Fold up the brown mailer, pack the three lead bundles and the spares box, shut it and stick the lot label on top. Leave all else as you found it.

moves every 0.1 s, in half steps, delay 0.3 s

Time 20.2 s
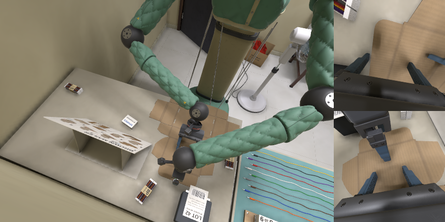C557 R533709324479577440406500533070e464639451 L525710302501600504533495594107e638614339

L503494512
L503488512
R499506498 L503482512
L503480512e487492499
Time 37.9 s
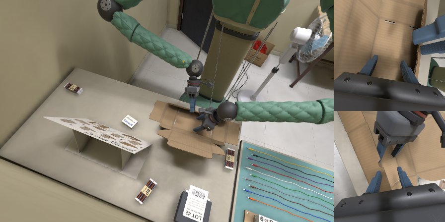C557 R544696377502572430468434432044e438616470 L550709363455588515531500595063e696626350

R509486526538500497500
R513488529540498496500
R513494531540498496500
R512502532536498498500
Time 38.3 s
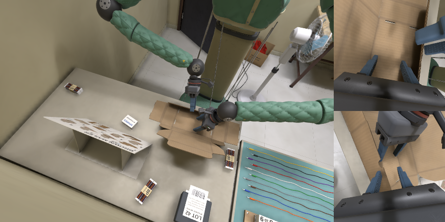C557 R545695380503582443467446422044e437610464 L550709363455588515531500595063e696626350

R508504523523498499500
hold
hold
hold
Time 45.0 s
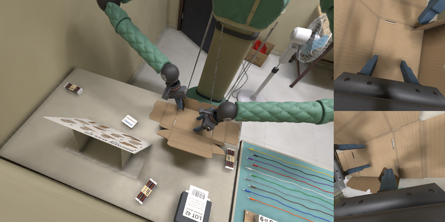C557 R524700385531589467411539523000e430615496 L550709363455588515532500595063e696626350

hold
hold
hold
hold
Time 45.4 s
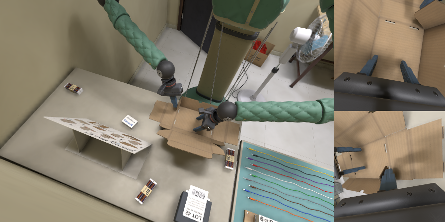C557 R522701386530589464411539523000e430615499 L550709363455588515532500595063e696626350

R462494484495502513500e496488491
R427488462490506528500e494484487
R420474430485508531500e499488472
R435468410484508524500e505498456
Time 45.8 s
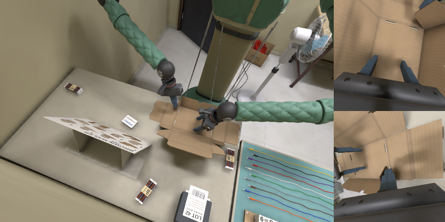C557 R520701385527589463410536523000e429615499 L550709363455588515532500595063e696626350

R444470400486506517500e509500446
R445484402490504513500e511500445
R448506411e514504446
R459526424e517510449
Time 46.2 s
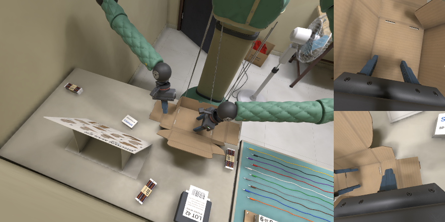C557 R504695365508588452406522525000e429613492 L550709363455588515532500595063e696626350

R477542447498500501500e520520456
R495542467
R504530485
hold
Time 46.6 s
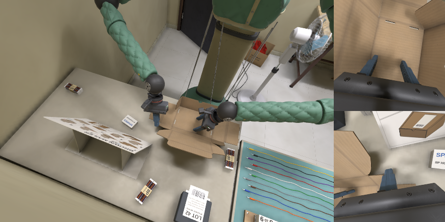C557 R496700352506587451405520524000e432614483 L550709363455588515532500595063e696626350

hold
hold
R515486529498498496500
R528474555499498492500
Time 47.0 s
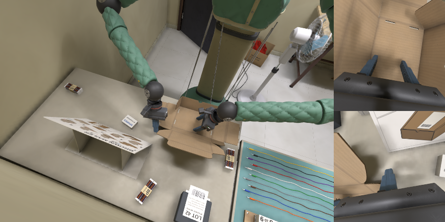C557 R497704349506587451405520524000e434616481 L550709363455588515532500595063e696626350

R537470565503496486500
R544476555510494483500e487480514
R559486546519492479500
R572496536525492476500
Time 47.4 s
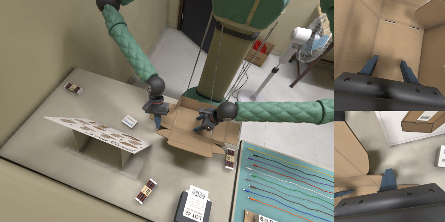C557 R501699359512587451406526523000e432615487 L550709363455588515532500595063e696626350

R573498523526492475500
R573498512525492476500
R566500496519494483500
R558502479512496493500e526514439
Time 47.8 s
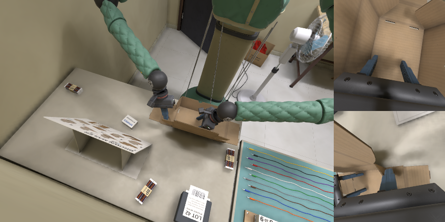C557 R515698365529590467410538523000e431613485 L550709363455588515532500595063e696626350

R550510465e531518435
R541516458e533522440
R525514472e523518462
hold
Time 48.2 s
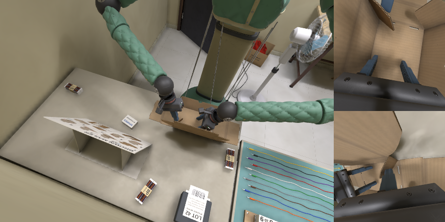C557 R526700360534590475412540524000e436615474 L550709363455588515532500595063e696626350

hold
hold
hold
hold
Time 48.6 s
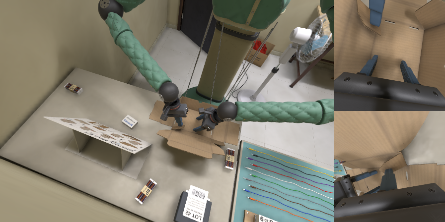C557 R528701358534590475412540524000e438617470 L550709363455588515532500595063e696626350

hold
hold
hold
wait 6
R496498506
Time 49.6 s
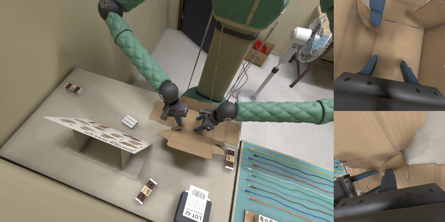C557 R528701358534590474412540524000e438617470 L550709363455588515532500595063e696626350

R478488529
R456478550
R439480546493502503500
R438488527486504508500
R461496510488504507500
R487498501
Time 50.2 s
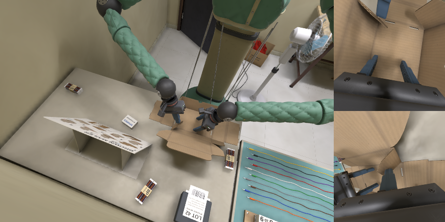C557 R522698364534590474412540524000e433614480 L550709363455588515532500595063e696626350

R499498498
hold
hold
hold
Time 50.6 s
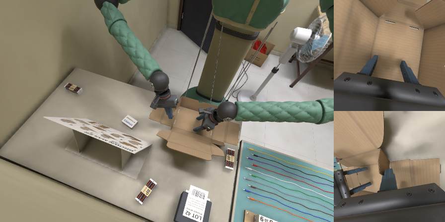C557 R515698366530590467411539523000e431613484 L550709363455588515532500595063e696626350

R486494534499494503500e488484518
R476484560497486503510e477468543
R485462557492468508500
R505444533490450511519
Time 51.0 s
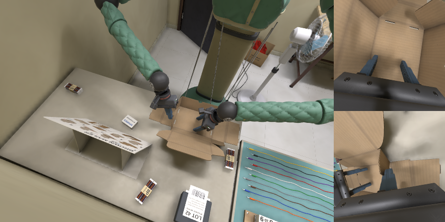C557 R515698366530590467411538523000e430612486 L550709363455588515532500595063e696626350

R523434512488440514500
R530438504488436514507 L500512504500500500500
R539456499488438514500 L502490506500496500500
R546474495488438514507e508482442 L512460508500490500487
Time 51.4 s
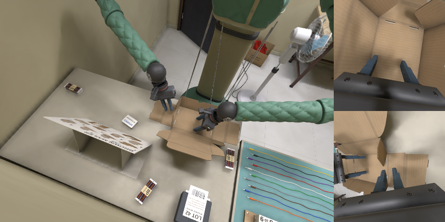C557 R513689376533590470406533497019e426603490 L550709363455588515532500595063e696626350

R555488491488440514500 L533426516503474501500
R565494489488438514507 L558406523503460503479
R569500488488438514500 L572406530503452503500e582482523
R566502487488438514507 L574418531503450503491e577486528
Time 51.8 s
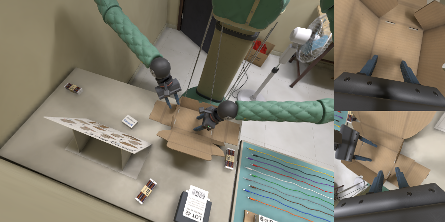C557 R521682375535591478414522453033e427599481 L551704364455588513527500596051e701625350

R564506486488438514500 L571446533506442504500e569504540
R559510485488440514503 L568474536508436503490
R549528487490452511500 L568496540508434503500
R535548491492466508500e531518450 L568502542506434504491
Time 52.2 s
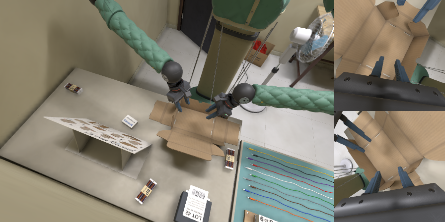C557 R534682372534593486441509420047e432599466 L565687370451587499493497600031e718622357

R519578498495482504500e530534468 L569504544506434504500
R504596500e528546484 L569504544505434502488
R499596503 L568508542505434502500
R499580503 L561516539505436502500
